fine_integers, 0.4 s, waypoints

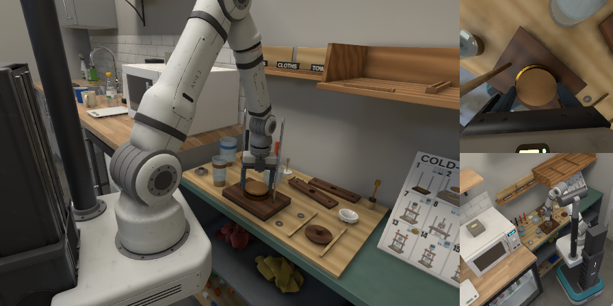R 441 141 76, -1 0 -100, 87 -50 0, 83. Base. Camera -2 -472 520, 43 81 -40, 89 -46 4
44075,14093,7645,-27172,-15719,71,8330,0,0,0

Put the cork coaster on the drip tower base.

44087,14050,7324,-27164,-15711,81,7200,0,0,3
